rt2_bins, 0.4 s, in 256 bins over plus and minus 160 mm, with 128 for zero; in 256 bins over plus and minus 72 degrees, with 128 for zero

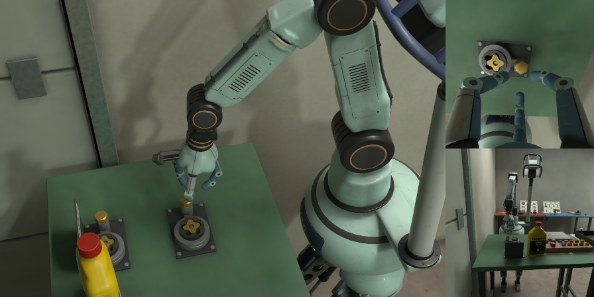R 354 -66 111, 13 -2 -99, -44 -90 -4, 42, tips 0 -29 146, 25 14 147, -25 15 146. Base. Camera 507 820 1172, -17 -67 -72, -97 25 -1

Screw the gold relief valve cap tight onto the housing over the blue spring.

0 115 131 168 123 101 129 180 128 128 128 128 128 128 128 128 128 128 128 128
